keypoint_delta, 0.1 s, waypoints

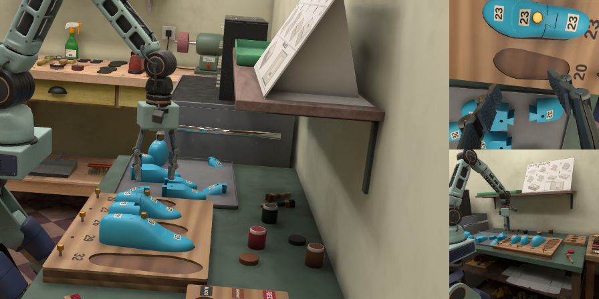R -144 463 1435, 0 100 0, -93 0 -37, 73. Base. Camera 573, 2 26 97, 100 -8 0

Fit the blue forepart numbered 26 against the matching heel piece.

R516515548471501538529500460 B500500500
